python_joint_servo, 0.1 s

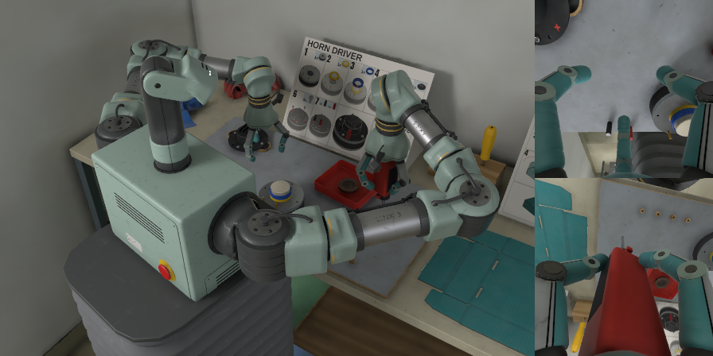R joints 90 38 -72 111 -133 136 123, 449 -171 1053, -1 0 -100, 17 99 0, 41, tips 0 -28 144, 26 13 145, -25 13 145. L joints 89 50 -97 104 -123 98 -25, 487 266 908, 0 0 -100, 64 -77 0, 83, tips 0 50 147, 43 -25 147, -43 -25 146. Torso joints 372. Base. Camera -456 -784 1986, 51 57 -64, 71 -70 -5
right.servo_j([1.577, 0.664, -1.257, 1.942, -2.330, 2.370, 2.155])
right.gripper.move(0.041)
right.move_thumb(0.000, -0.028, 0.144)
right.move_index(0.026, 0.013, 0.145)
right.move_middle(-0.025, 0.013, 0.145)
left.servo_j([1.545, 0.865, -1.695, 1.823, -2.151, 1.717, -0.442])
left.gripper.move(0.083)
left.move_thumb(0.000, 0.050, 0.147)
left.move_index(0.043, -0.025, 0.147)
left.move_middle(-0.043, -0.025, 0.146)
torso.move(0.372)
base.move(0.000, 0.000, 0.000)

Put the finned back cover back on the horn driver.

right.servo_j([1.580, 0.663, -1.258, 1.941, -2.329, 2.372, 2.154])
right.gripper.move(0.026)
right.move_thumb(0.000, -0.004, 0.133)
right.move_index(-0.008, -0.005, 0.124)
right.move_middle(0.009, -0.004, 0.125)
left.servo_j([1.550, 0.913, -1.715, 1.655, -2.114, 1.683, -0.645])
left.gripper.move(0.084)
left.move_index(0.044, -0.025, 0.147)
left.move_middle(-0.044, -0.025, 0.146)
